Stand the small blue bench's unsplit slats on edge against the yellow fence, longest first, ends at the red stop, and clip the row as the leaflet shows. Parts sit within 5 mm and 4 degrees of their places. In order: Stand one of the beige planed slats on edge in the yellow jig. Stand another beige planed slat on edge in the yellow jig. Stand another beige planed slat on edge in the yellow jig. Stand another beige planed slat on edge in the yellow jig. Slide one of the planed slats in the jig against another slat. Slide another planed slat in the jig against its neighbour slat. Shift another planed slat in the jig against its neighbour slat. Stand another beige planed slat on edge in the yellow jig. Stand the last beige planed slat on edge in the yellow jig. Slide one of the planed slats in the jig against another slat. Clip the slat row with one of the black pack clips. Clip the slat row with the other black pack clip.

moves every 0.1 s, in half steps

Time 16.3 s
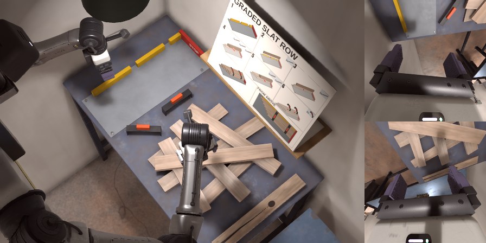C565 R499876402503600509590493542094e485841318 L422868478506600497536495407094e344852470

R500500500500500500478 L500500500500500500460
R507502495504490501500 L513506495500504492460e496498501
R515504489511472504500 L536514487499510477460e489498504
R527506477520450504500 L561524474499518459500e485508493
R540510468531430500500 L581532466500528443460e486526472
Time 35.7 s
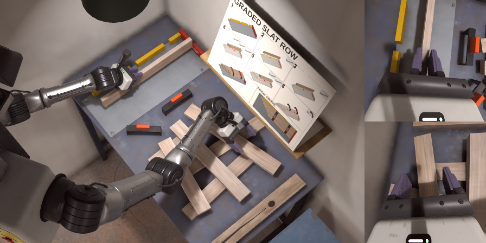C565 R545933434564559451439500420072e472889389 L443928505560564548563500422016e342887448

R514538491 L500540500
R511534494 L500530500
R509526496 L500518500
R504518499 L500510500
R502510500
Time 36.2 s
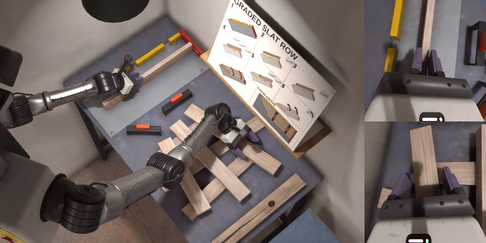C565 R547941432564559451439500420072e473885392 L443935505560564548563500422016e344888446

R500504500500500502500
hold
hold
R500500500500500500470 L498500500500500500510
L496500499500500500507
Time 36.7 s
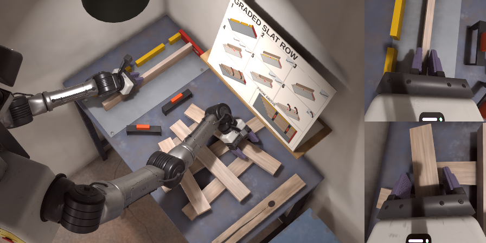C565 R547942432564560451439499420072e473885392 L443935504560564548563500422016e344888446

hold
L496500499
L498498498
hold
L500496500
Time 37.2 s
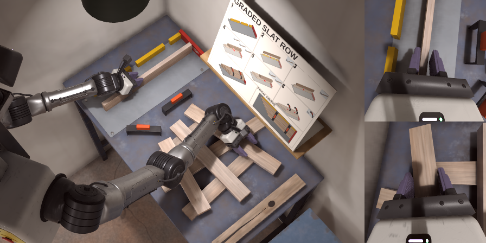C565 R547942432564560451439500420053e473885392 L442935504560564548563500422023e343888446

R500498500 L500492500
R500490500 L500484500
R500480500 L500478500
R500466502502498500500 L503472497
R497454505502496500500 L503468495498500500500
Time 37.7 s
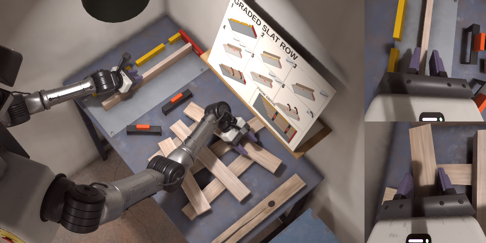C565 R547936432564560452440500420053e473887390 L442929503560564548563500422023e341888447

R487452512506490499500 L505460487497500497500
R475456521512484501500 L506454483495500495500e490504500
R463464529516476501500 L507454477495500495500
R458468534518472500500 L509456475495500495500
R455468535520472500500 L511452476493500494500
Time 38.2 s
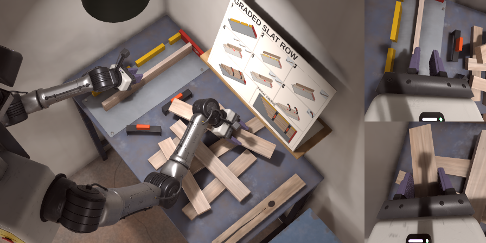C565 R538925439571565474458511410053e470896379 L444917498563564545563494422023e339888448

R455470537520472500500 L511452476491500494500
R455472539520470500500 L510458473491500494500
R453472539520470500500 L510468473490500492500
R451478538520470500500e478520477 L513478470486500489500
R451486538520470500500e478520477 L513484468483500486500
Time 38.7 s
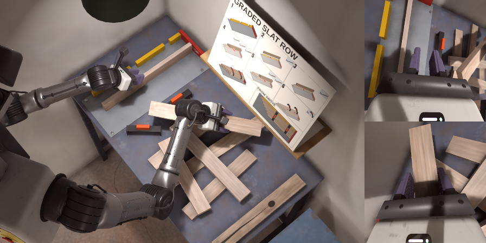C565 R525919450574567508484529406053e465902371 L447908490568563538562480424023e339888448

R453492537520470500500e483516476 L513490468483500486500
R455492535520470500500 L513492468483500484500
R453494537520470502500 L513492468481500484500
R451494538520470502500 L513492468481500484500
R451494536520470500500 L513492468481500484500
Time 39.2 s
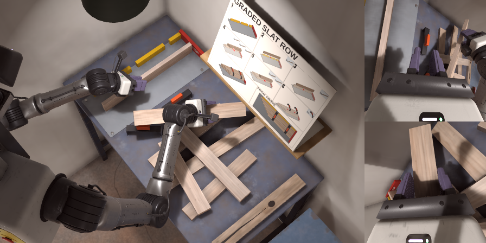C565 R512917460567563541510547412053e461906365 L450905482577558528557458429023e338891444

R454494533520472500500 L513494468481500486500e502516480
R452494535520470500500 L513494468481502486500e503516478
R449492538520470500500 L513492468481502484500
R447492538520470502500 L511490470481500484500
R447494538520468502500 L511494470483500486500
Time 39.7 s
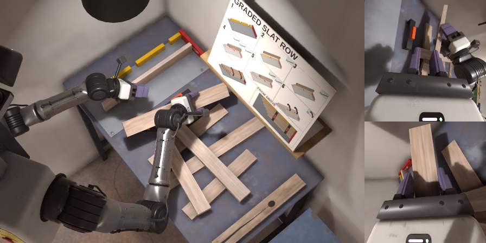C565 R500915469553553566530561426053e460907360 L453904474584551518550440438023e339895439

R450492532520470500500e503502488 L512492474484500488500
R455492529518474502500e502502492 L509494477486500489500
R466496523514480501500 L505496485491500492500
R478496516508486500500 L504498491495500495500
R488498508504492501500
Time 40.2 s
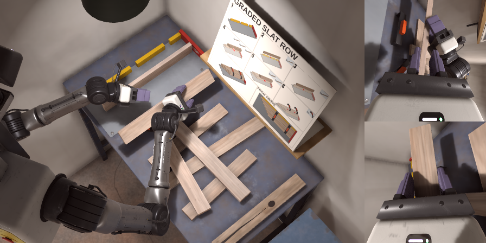C565 R489914476536542583545570445053e461907358 L455902468588545513544429445023e339898435

hold
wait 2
R500500500 L500500502
R497500503 L497500503 B500500498
R494500507 L493500505500498500500 B500500496
R492498509500498502500 L490500506 B500500495
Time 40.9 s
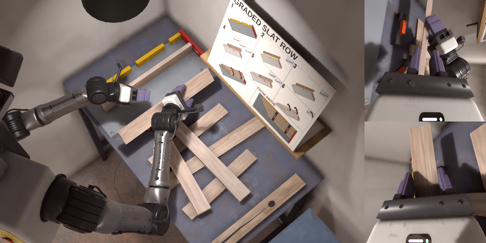C565 R489914476536542583545571445053e461907358 L455902469588545513544429445023e339898435

R490498510 L490500508500498500500 B500500494
R487500514500496500500 L488500510500496500500 B500500492
R482500519500496500500 L485500511500496500500 B500500490
R482498519500496500500 L483500513500496500500 B500500489
R479498522500494500500 L480498516500494500500 B500500487
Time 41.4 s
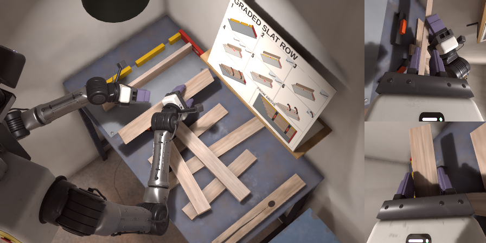C565 R489914477536542583544571445053e461907358 L455902468588545513544430445023e339899437

R476500524500494502500 L477500520500494500500 B500500486
R472500525500494502500 L475500519500494500500e484506497 B500500484
R469498528500492500500 L473498521500494500500 B500500483
R469500530500492500500 L473500521500492500500 B500500482
R468500532500492502500 L470500524500492500500 B500500481
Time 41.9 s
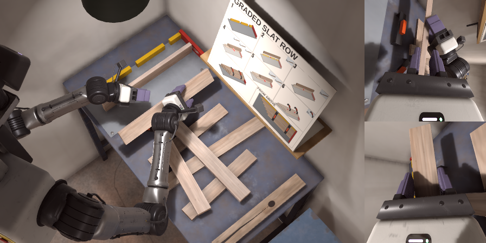C565 R489914476536542583545570445053e460906358 L455902468588545513544430445023e339900438

R466498534500492502500e485498530 L468500524500492500500 B500500480
R464500535498492500500 L466500525500492500500 B500500479
R461500537500492500500 L466500525500492500500 B500500478
R461498537500492500500 L465500527500492500500e474508496 B500500477
R461498537500490500500 L463500529500490500500 B500500477
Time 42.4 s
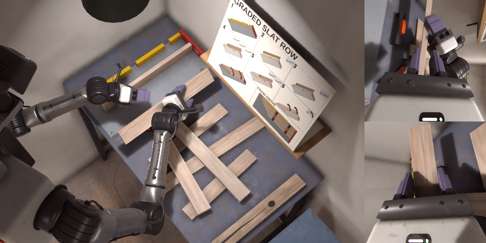C565 R489914476536542583544570445053e457905358 L456902468588545513544430445023e339901441

R461498539500490502500 L463500529500490500500 B500500477
R459500540500490502500 L463500529500490500500 B500500476
R459498540500490500500 L463500531500490500500 B500500476
R459500540500490500500 L463500529500490500500 B500500476
R459500540500490500500 L461500528500490500500e470506498 B500500475
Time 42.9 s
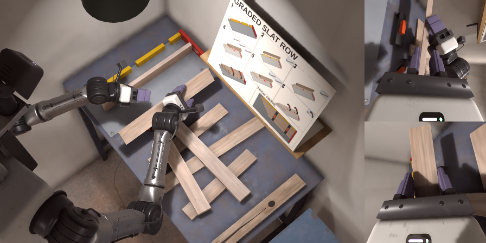C565 R489914476536542583545571445053e456903358 L456902468588545513545429445023e338903444

R457500540500490502500 L461500528500492500500e470506496 B500500475
R459500538500492502500 L461500528500492500500 B500500476
R461498539500492500500 L463500529500490500500 B500500477
R459500538500490500500e485494532 L463500529500490500500 B500500477
R461500537500490500500 L465500527500490500500 B500500477
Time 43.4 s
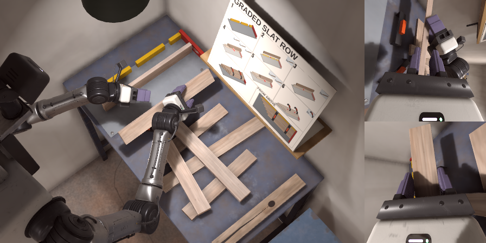C565 R489914476536542583545571445053e453901358 L456902468588545513544429445023e338904446

R461498537500492502500 L465500527500492500500 B500500477
R464498535498492502500 L468500526500492500500 B500500478
R466498536500492500500 L468500524500492500500 B500500480
R468500532500492500500 L468500524500492500500e475504494 B500500481
R467500530500492502500 L471500522500492500500 B500500481
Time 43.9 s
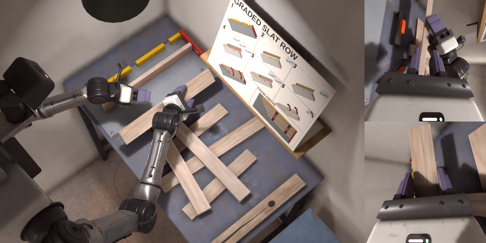C565 R489914476537542583544571445053e451898359 L456902468588545513544429445023e338904449

R472500527500494502500 L475502519500494500500 B500500482
R474498525500494500500 L477500520500494500500 B500500484
R476498526500494500500 L477498520500494500500 B500500486
R476500524500494500500 L478500516500494500500 B500500487
R479500520 L481500514 B500500488
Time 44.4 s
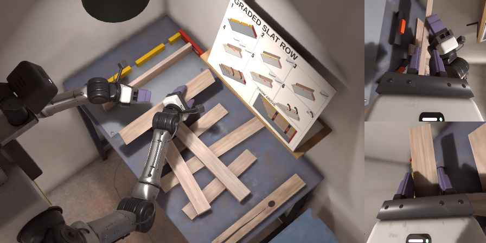C565 R489914476536542583544571445053e450896359 L456902468588545513544429445023e338904451

R484498517500496500500 L485500513500496500500 B500500489
R486498515500496502500 L487500512500496500500 B500500491
R490500510 L490500508 B500500493
R490500508500498500500 L492500507500498500500 B500500495
R492500507500498500500 L493500505 B500500496
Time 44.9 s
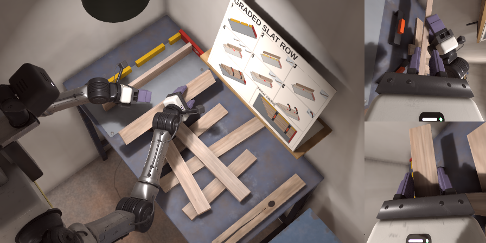C565 R490914475537542583544571445053e449895359 L456902468588545512544429444023e338904452

L497500503
R500500502
hold
hold
hold
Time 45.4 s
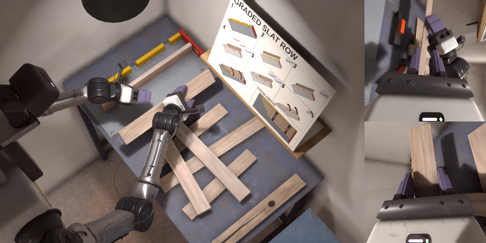C565 R489914476537542583544571445053e449895359 L456902468588545512544429444023e338904452

L506508493500500500511
L510518484
L516528475
L519532471
L515526477
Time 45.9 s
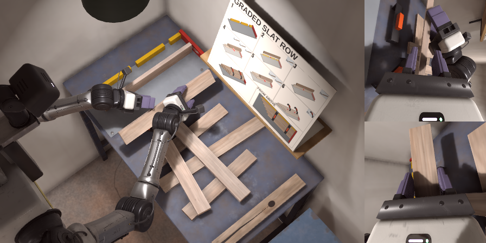C565 R490914476537542583544571444053e449895359 L459908463588545512544429444034e340906448

L511516486500498502500
L505508495
L502502498500500500500
hold
hold
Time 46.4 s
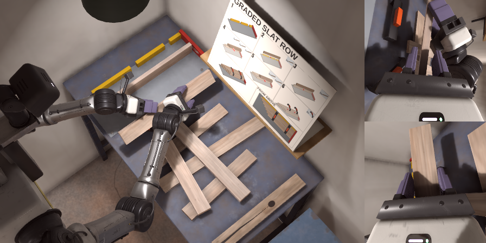C565 R489914476537542583544571445053e449895359 L461910461588546513545430445034e341907446

L500500500500500500473
hold
hold
hold
hold
hold
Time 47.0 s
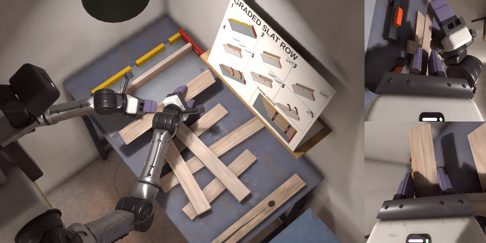C565 R490914476537542583544571445053e449895359 L461910461588546513545430445018e341907446

hold
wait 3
R500500502500500500520 L500500502
R497500503 L497500503
R497500505 L497500505
R495500505 L495500505
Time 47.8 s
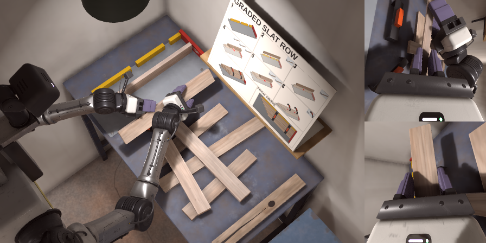C565 R489914476537542583544571445056e449895359 L460910462588546513545430445016e341907447

R494498507 L494498507
L494498509
R502494500 L494498511
R508488491 L494498509
R514482481498502500500 L496500509502500500500
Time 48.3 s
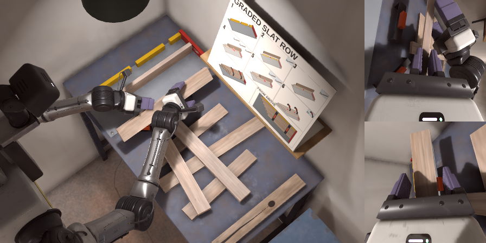C565 R489912476537542583544571444073e449895360 L459910464588546513545430445016e339906449

R520480472496506499500 L496502509505500503500e500500502
R524488466492514500500 L497502516511500506500e503498505
R525500460487522501500 L495502522514500511500e503492513
R523506460485528503500 L492504529517500514500e504488519
R523508460483530502500 L491506533519500514500
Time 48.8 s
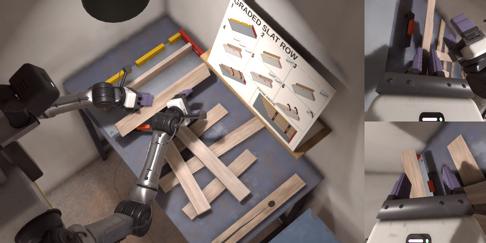C565 R496911466550551570532565430073e448897356 L457911470583553519551442437016e339904452

R524510456481532502500 L493506533519500514500
R524512454481532502500 L493504533521500515500
R524512456481530502500 L493504533521500515500
R521512458481530502500 L492504535521500517500
R522510456481532502500 L493504533519500516500
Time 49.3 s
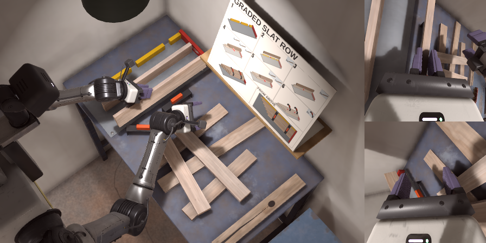C565 R501913455564561546510553416073e444898358 L455913478575560528558461428016e341901458

R522510454481532502500 L490504535521500515500
R522510456481530502500 L490506535521500515500e503492513
R521510458481530502500 L490508537519500516500e505492513
R522510456481530502500 L491512543519500514500
R520510453481532502500 L489514551519500514500
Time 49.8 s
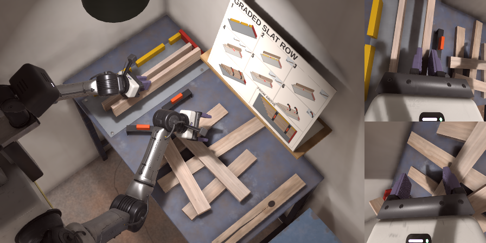C565 R508916441572569512481535408073e444897360 L452915490565564541562487423016e342898463

R518512455481532502500 L489518549517500514500
R518514457482530500500 L490518545514500511500
R520518455481530502500 L493514533511500506500
R520520455481530502500 L493510521507500504500
R518518455481530502500
